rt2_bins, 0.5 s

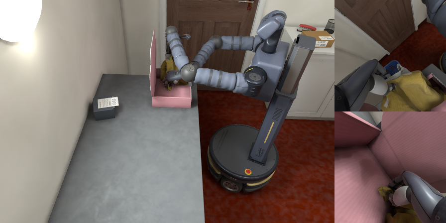R 567 194 821, 36 -14 -92, 81 54 24, 0, tips 15 41 123, 21 56 125, 4 57 125, -12 51 121, -27 53 110. L 601 44 933, -8 21 -97, -31 92 22, 2, tips 15 -33 125, 21 -50 125, 3 -50 127, -13 -47 122, -28 -49 109. Base. Camera 6 1375 1879, 31 -64 -70, -90 -44 1

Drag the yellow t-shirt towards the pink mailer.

0 147 134 126 138 113 128 255 128 128 128 128 128 128 128 128 128 128 128 128 128 128 128 126 132 127 128 128 128 255 128 128 128 128 128 128 128 128 128 128 128 128 128 128 128 128 128 128
